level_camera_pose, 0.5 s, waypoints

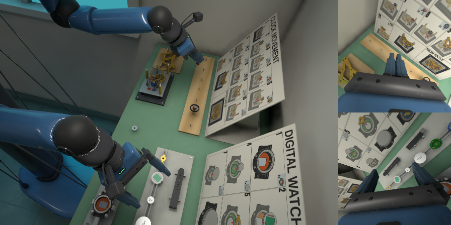R -19 535 164, 61 77 -18, -67 39 -63, 94. L 137 522 631, 65 74 16, 24 0 -97, 6. Base. Camera 1520, 4 81 59, 100 -5 0
R495634291561577482433539437094 L534630408565574516524500403006 B500500500

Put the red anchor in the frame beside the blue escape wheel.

L491631392565574515522500402000
